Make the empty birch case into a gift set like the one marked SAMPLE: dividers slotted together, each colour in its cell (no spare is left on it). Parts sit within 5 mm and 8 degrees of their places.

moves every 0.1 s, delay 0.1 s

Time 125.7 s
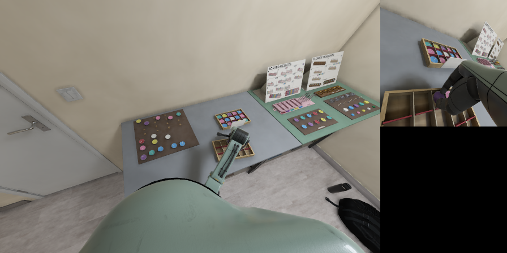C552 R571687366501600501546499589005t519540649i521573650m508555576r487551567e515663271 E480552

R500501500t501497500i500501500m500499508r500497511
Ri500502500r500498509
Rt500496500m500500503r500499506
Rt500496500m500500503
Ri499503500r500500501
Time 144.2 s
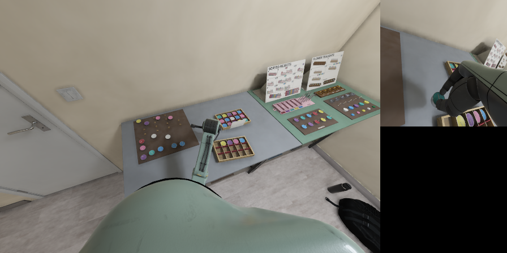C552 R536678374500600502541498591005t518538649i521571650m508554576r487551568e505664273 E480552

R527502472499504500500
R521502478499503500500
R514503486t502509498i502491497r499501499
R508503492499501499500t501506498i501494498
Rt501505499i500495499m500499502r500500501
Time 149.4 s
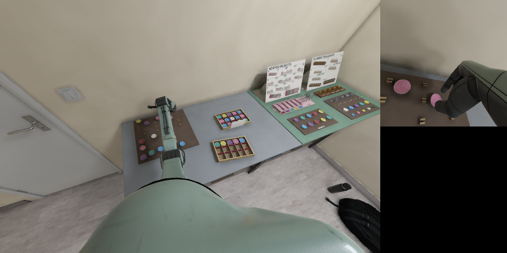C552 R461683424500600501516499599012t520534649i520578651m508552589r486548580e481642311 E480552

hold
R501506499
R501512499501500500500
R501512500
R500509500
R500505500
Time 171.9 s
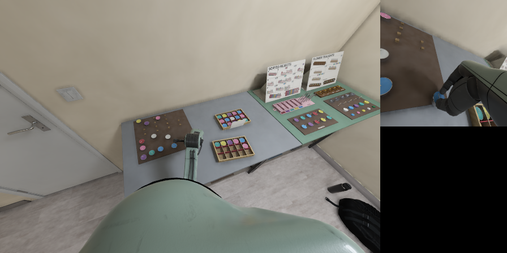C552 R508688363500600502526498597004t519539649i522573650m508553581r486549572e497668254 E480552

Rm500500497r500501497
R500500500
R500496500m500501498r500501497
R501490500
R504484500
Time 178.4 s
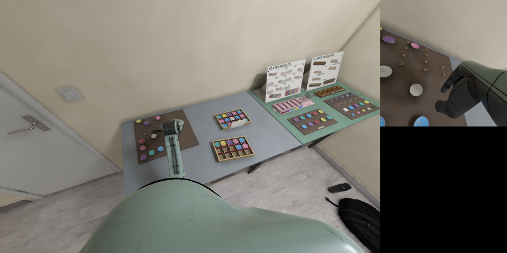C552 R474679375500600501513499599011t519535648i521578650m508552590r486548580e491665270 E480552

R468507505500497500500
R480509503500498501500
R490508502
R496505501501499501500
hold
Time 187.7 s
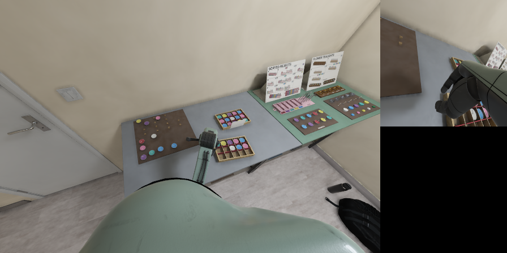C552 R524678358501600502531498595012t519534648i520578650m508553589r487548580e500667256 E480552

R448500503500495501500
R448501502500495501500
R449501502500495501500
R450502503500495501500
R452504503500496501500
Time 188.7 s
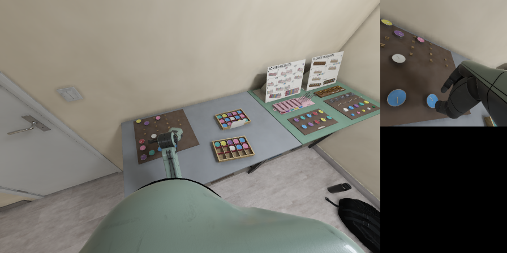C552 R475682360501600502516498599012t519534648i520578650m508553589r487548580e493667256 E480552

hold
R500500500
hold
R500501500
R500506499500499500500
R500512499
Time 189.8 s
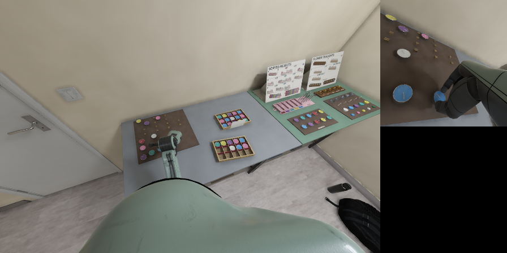C552 R474688359500600502515498599012t519534648i520578650m508553589r487548580e494668253 E480552

Rt500503500i500496500
Rt500504500i501495500
Rt500504500i501495500
Rt500504500i501494500
Rt500504500i500495500
Ri500494500
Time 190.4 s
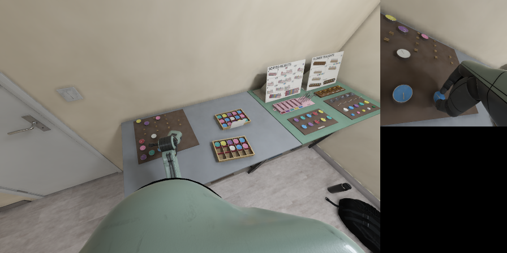C552 R474688360500600502515498599005t520538648i521573650m508553589r487548580e494668253 E480552

Rt500501500i500496499
Rt500505498i501493497m500499498r500500498
Rt501509497i502490496m500499496r500500496
Rt501510497i502490496
Rm500500496r500500496
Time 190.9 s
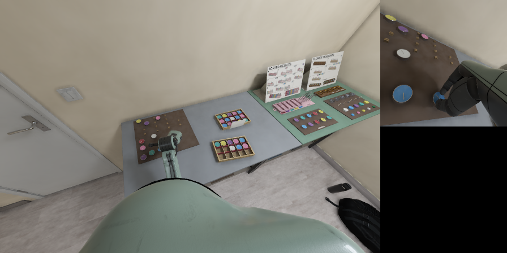C552 R474688360500600502515498599005t519538649i521571650m508552588r487548578e494668253 E480552

Rm500500496r500500497
Rm500500496r500500497
Rm500500496r500501497
hold
Rm500500496r500501497
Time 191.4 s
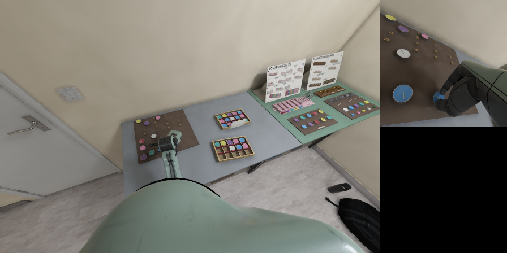C552 R474688360500600502515498599005t519538649i522571650m508552582r487549573e494668253 E480552

hold
R500498500m500500497r500501497
R500493500m500501498
R502487500
R506482500500501500500m500501499r500502498
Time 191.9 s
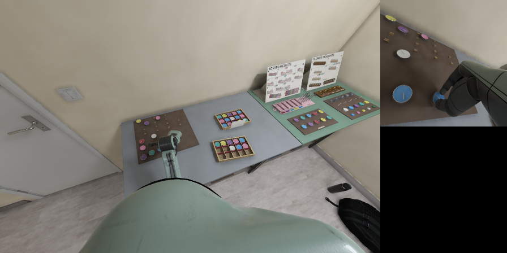C552 R474687360500600502515498599005t520538649i522571650m508553577r486550569e494668253 E480552

R515483499500502500500
R528487498500503500500
R539491497500504500500
R547494497500505500500
R551497497500505499500
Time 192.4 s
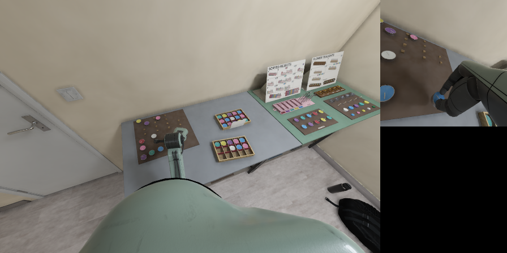C552 R486679359500600502519498598005t520538649i522571650m508554576r486552567e495668255 E480552

R551499496499505499500
R551499496499506499500
R551499497500506499500
R551500496500506499500
R552500496500506499500
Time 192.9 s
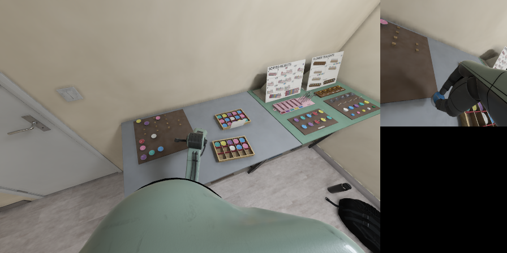C552 R514678357500600502529499596005t520538649i522571650m508554576r486552567e498668254 E480552

R551500497500505499500
R551500497500505499500
R551500496500506499500
R549501496500506499500
R544501497500505499500
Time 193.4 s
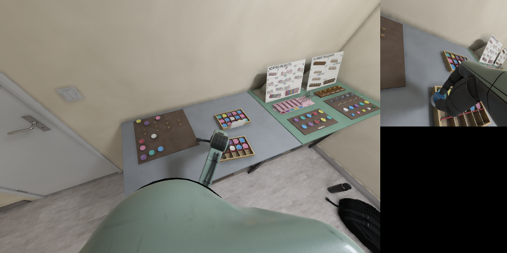C552 R543678354500600502539499592005t520538649i522571650m508554576r486552567e503667258 E480552

R537501498500504499500
R527502498500503499500
R517503499
R509502499500501499500
hold
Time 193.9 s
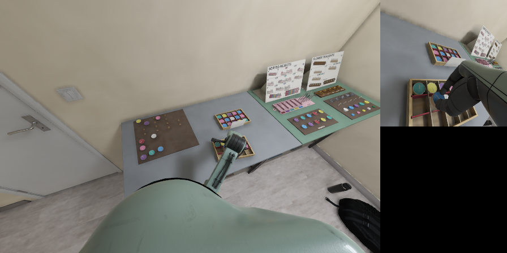C552 R561679353500600502545498589005t520538649i522571650m508554576r486552567e509666262 E480552

hold
hold
R500504501
R500509501
R500513500
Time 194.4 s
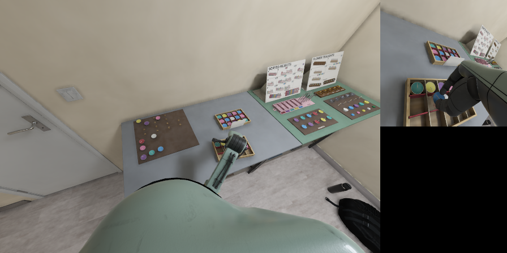C552 R562680353501600501545498589005t520538649i522571650m508554576r486552567e509666262 E480552

R500514500
R500513500
R500510499i501490497
R500506500t501508498i501493498m500500502r500498503
R500503500t500503499i500499499m500500505r500498506
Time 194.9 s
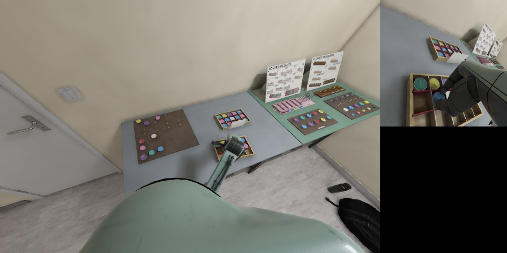C552 R562687353501600501545498589005t520538649i522571650m508554576r486552567e507667259 E480552

Rt500499500i500503500m500497510r500497510
Ri499504500m499499511r500500508
Rt499498500i499504500r500499506
Ri499505500r500499504
Ri499505501
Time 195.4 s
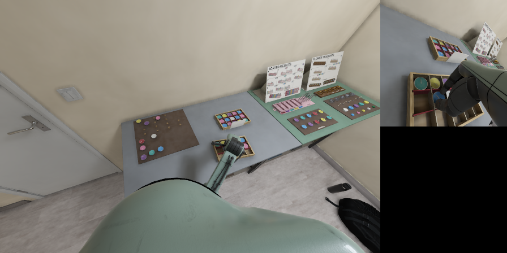C552 R562688353501600502545498589005t520538648i521573649m508552588r487550578e507667259 E480552

Rm500500501
Rt499499500
Rt499498501i499503501
R500499501
R500495500t499497501i499504501
R498488500
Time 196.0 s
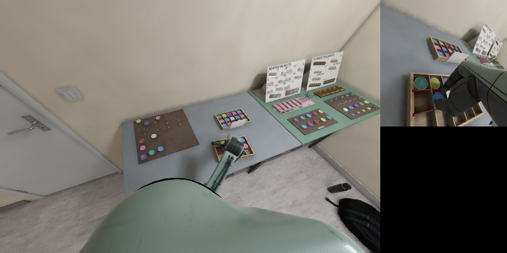C552 R562687353501600502545498589005t520539649i521574650m508552589r487548580e507667259 E480552

R493483500500499500500
R480483501500497500500t500498500i500502500
R465486501500495500500i500501500
R454490501500494500500
R449494501500493500500
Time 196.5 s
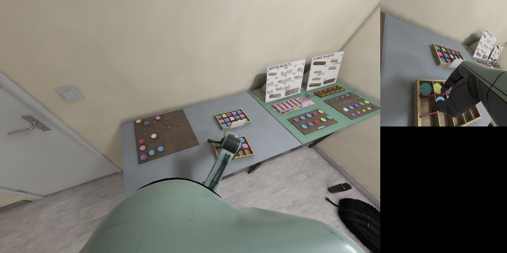C552 R550679353501600502540498591011t519535649i521577650m508553590r487548580e504667258 E480552

R446497500499493501500
R446499501499493501500
R446500501500493501500
R446500501500493501500
R446500501500493501500
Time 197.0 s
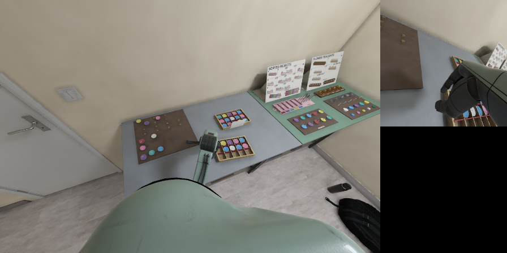C552 R524678354502600502529498596011t519535649i521577650m508553590r487548580e499668253 E480552

R445501501500493501500
R445501501500493501500
R446500501500493501500
R446500501500493501500
R446500501500492501500
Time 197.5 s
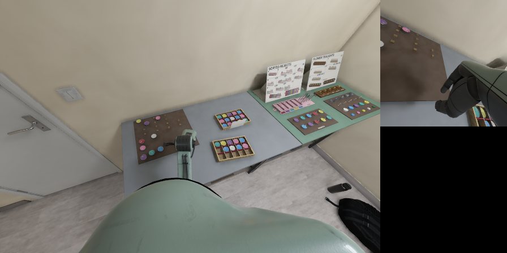C552 R493678354502600502517498599011t519535649i521577650m508553590r487548580e496668251 E480552

R446500501500492501500
R446500502500493501500
R446500502500493501500
R446501501499493502500
R445501501499493502500
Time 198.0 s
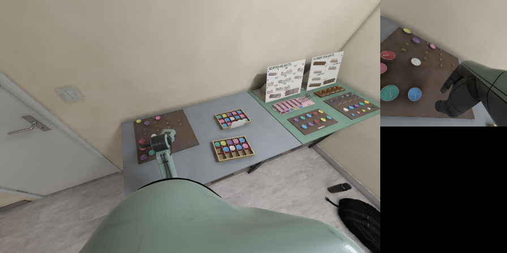C552 R463678355502600502503498600011t519535649i521577650m508553590r487548580e492668256 E480552

R446501501500493501500
R447502502500493501500
R448503502500493501500
R455505501500494501500
R463508501500495501500
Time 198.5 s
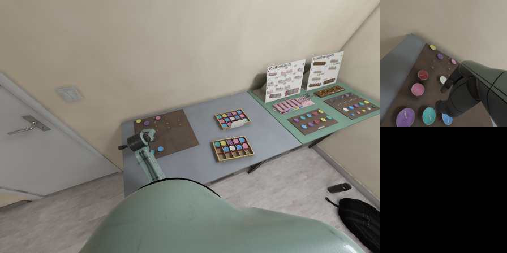C552 R433679356501600502490499600011t519535649i521577650m508553590r487548580e483665264 E480552

R476509501500496501500
R487509500
R495506500
hold
hold
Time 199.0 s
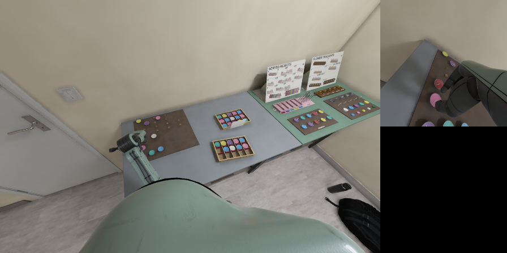C552 R421683356500600501485499599011t519535649i521577650m508553590r487548580e479664266 E480552

hold
R500505500500499501500
R501511500
R501511500
R500509500
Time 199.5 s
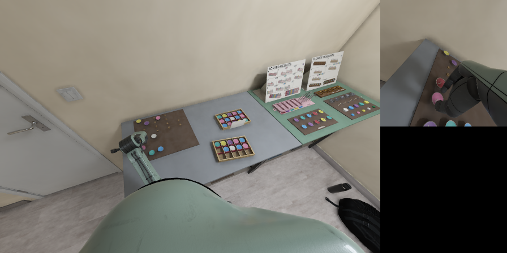C552 R421687356499600501484499599011t519535649i521577650m508553590r487548580e480665265 E480552

hold
hold
hold
Rt500505500i500496500
Rt500507500i500494500
hold
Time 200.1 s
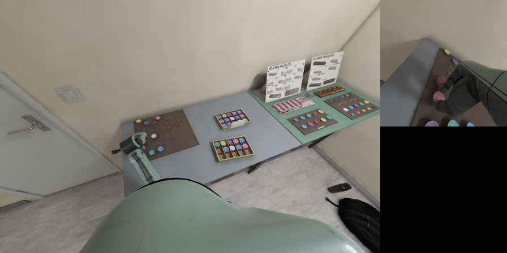C552 R421688356499600501484498599008t519537649i521576650m508552590r487548580e481665264 E480552

R500501500t500506500
Rt500503500i500500499
Rt501505498i501494498m500500499r500500499
Rt501508497i502490497m500500497r500500497
Rt501511496i502487497m500500496r500500496
Rm500500496
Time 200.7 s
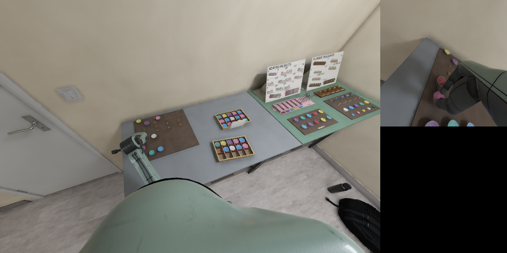C552 R421688356499600501484498599003t519540649i521573650m508553588r487548578e481665264 E480552

Rm500500496r500500496
Rm500500496
Rm500500496r500500497
Rm500500496r500501497
hold
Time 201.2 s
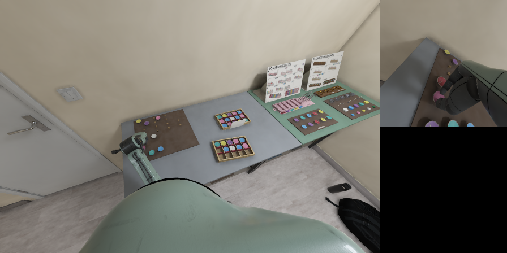C552 R421688356499600502484498599003t519540649i521573651m508553582r487548573e481665264 E480552

Rm500500497r500501497
R500498500m500500497r500501497
R500493500
R503486501m500501497r500501498
R508481500501501500500
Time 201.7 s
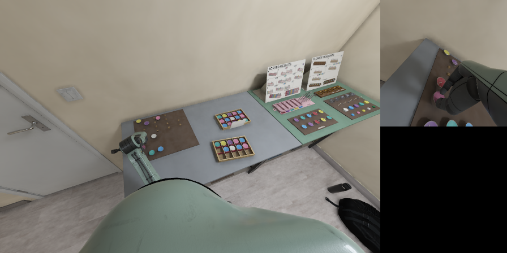C552 R421686355499600501484499599003t519540649i521573651m508553577r487550569e481665264 E480552

R518482499500503500500r500502499
R532487499500505500500
R543492499500506500500
R550495499500507500500
R553497499500508499500
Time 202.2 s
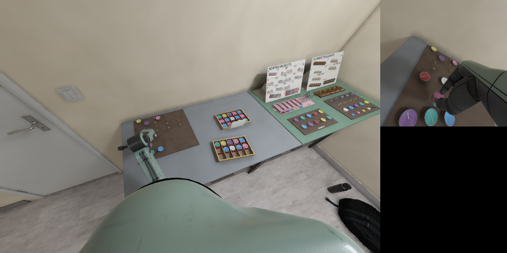C552 R438679355499600502492498600004t519540649i521573651m508554576r487552568e484666263 E480552

R553499498500508499500
R554500498499507499500
R554500498499507499500
R554500498500508499500
R554500499500508499500
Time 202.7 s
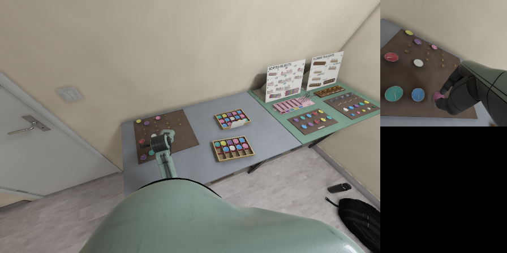C552 R467678354499600502506498600004t519540649i521573651m508554576r487552568e493668255 E480552

R553500499500508499500
R553500499500508499500
R554501498500508499500
R554500498500507499500
R554500499500507499500
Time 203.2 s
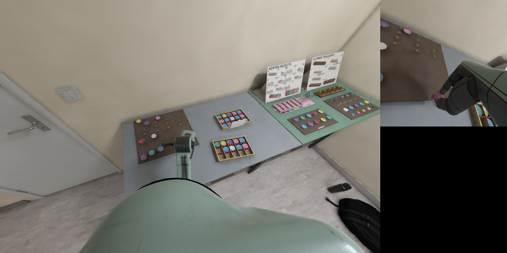C552 R497678353499600502521499598004t519540649i521573651m508554576r487552568e496668249 E480552

R554500499500508499500
R553500499500508498500
R553500499500508498500
R553500499500508499500
R553501499500508499500
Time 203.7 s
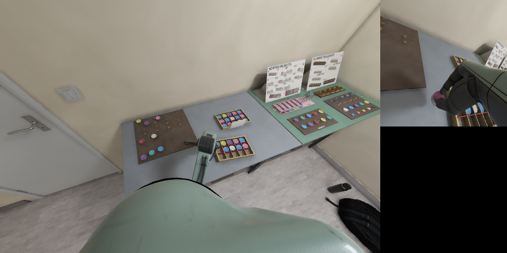C552 R527678352500600502534498594004t519540649i521573651m508554576r487552568e499668251 E480552

R548501499500507499500
R540502499500505499500
R529502500500504499500
R519503500500503499500
R510502500
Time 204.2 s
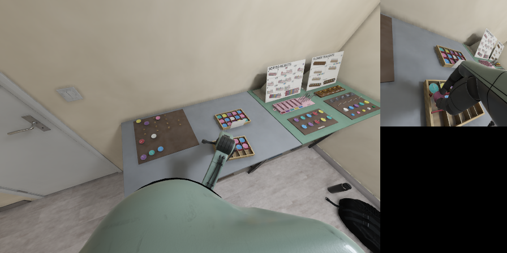C552 R549679351500600502544499590004t519540649i521573651m508554576r487552568e503667257 E480552

R504501500500501499500
hold
hold
R499503499500501499500
R499508498
